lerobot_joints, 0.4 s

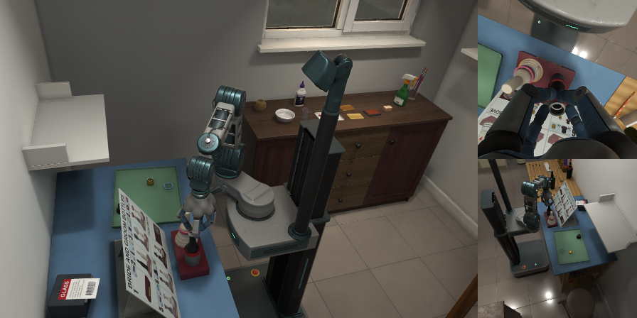R joints 61 -118 2 116 1 62 -11, 317 113 199, 1 0 -100, 40 92 0, 28, tips 0 -14 157, 8 0 157, 0 34 157, -35 0 157. Torso joints 590. Base. Camera 542 1027 1211, -28 -75 -60, -95 29 8
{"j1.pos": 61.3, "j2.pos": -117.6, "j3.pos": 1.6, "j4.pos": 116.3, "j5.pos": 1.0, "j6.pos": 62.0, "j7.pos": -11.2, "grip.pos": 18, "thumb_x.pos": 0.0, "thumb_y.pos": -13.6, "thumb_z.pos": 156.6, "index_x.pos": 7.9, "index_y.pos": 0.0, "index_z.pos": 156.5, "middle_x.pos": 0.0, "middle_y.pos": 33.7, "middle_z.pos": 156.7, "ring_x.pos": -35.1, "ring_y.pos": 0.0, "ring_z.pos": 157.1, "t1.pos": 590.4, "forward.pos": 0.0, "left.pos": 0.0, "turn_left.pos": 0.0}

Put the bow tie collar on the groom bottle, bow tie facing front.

{"j1.pos": 61.4, "j2.pos": -117.5, "j3.pos": 2.4, "j4.pos": 117.3, "j5.pos": 1.0, "j6.pos": 60.1, "j7.pos": -11.2, "grip.pos": 8, "thumb_x.pos": 0.0, "thumb_y.pos": -9.4, "thumb_z.pos": 155.1, "index_x.pos": 1.1, "index_y.pos": 0.0, "index_z.pos": 152.7, "middle_x.pos": 1.0, "middle_y.pos": 27.3, "middle_z.pos": 154.7, "ring_x.pos": -26.7, "ring_y.pos": 0.0, "ring_z.pos": 154.0, "t1.pos": 590.4, "forward.pos": 0.0, "left.pos": 0.0, "turn_left.pos": 0.0}
